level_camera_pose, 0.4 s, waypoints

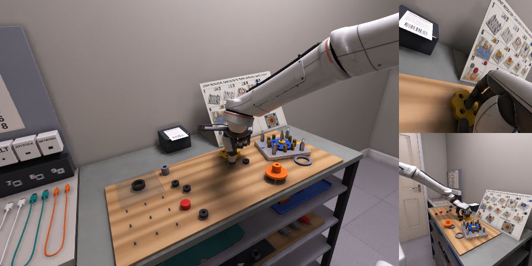R 91 445 709, 1 100 8, 10 -8 99, 9, tips 24 45 154, 25 89 157, 9 63 93, -14 60 82, -30 58 75. Base. Camera 1257, -3 42 91, 100 8 0
R523611427501600508510492599009t500500500i500500500m500500500r500500500l500500500 B500500500

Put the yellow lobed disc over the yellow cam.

R520604426501600508510492599000t501504499i501497499m500500499l501500500
